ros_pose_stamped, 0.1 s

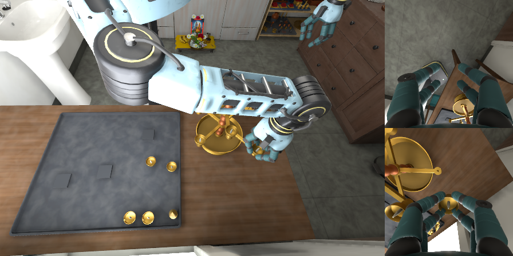R 564 -144 225, -1 0 -100, 100 -9 -1, 10, tips 19 -13 130, 19 13 130, -19 13 131, -19 -14 131. L 503 380 299, 0 0 -100, 88 -47 0, 32, tips 19 24 131, 19 -24 131, -19 -24 131, -19 24 131. Base. Camera 527 -448 686, -29 44 -85, 79 61 5
right_pose: {position: {x: 0.5644, y: -0.1436, z: 0.2251}, orientation: {x: -0.737, y: -0.675, z: 0.004, w: 0.003}}
right_gripper: {position: 0.0097}
right_thumb: {thumb_x: 0.0185, thumb_y: -0.0133, thumb_z: 0.1304}
right_index: {index_x: 0.0186, index_y: 0.0126, index_z: 0.1305}
right_middle: {middle_x: -0.0186, middle_y: 0.0129, middle_z: 0.1305}
right_ring: {ring_x: -0.0186, ring_y: -0.0139, ring_z: 0.1308}
left_pose: {position: {x: 0.5030, y: 0.3797, z: 0.2986}, orientation: {x: 0.857, y: 0.516, z: 0.000, w: 0.002}}
left_gripper: {position: 0.0320}
left_thumb: {thumb_x: 0.0188, thumb_y: 0.0242, thumb_z: 0.1313}
left_index: {index_x: 0.0186, index_y: -0.0240, index_z: 0.1307}
left_middle: {middle_x: -0.0186, middle_y: -0.0245, middle_z: 0.1308}
left_ring: {ring_x: -0.0186, ring_y: 0.0242, ring_z: 0.1310}
base: {forward: 0.0000, left: 0.0000, turn_left: 0.000}

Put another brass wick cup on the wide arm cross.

right_pose: {position: {x: 0.5501, y: -0.0909, z: 0.2041}, orientation: {x: -0.737, y: -0.676, z: 0.001, w: 0.001}}
right_gripper: {position: 0.0000}
right_thumb: {thumb_x: 0.0181, thumb_y: -0.0069, thumb_z: 0.1285}
right_index: {index_x: 0.0196, index_y: -0.0011, index_z: 0.1250}
right_middle: {middle_x: -0.0176, middle_y: 0.0000, middle_z: 0.1248}
right_ring: {ring_x: -0.0176, ring_y: 0.0001, ring_z: 0.1248}
left_pose: {position: {x: 0.5024, y: 0.3804, z: 0.2986}, orientation: {x: 0.857, y: 0.516, z: 0.000, w: 0.002}}
left_gripper: {position: 0.0321}
left_index: {index_x: 0.0186, index_y: -0.0249, index_z: 0.1306}
left_middle: {middle_x: -0.0186, middle_y: -0.0244, middle_z: 0.1307}
left_ring: {ring_x: -0.0186, ring_y: 0.0247, ring_z: 0.1309}
base: {forward: -0.0002, left: -0.0001, turn_left: 0.000}
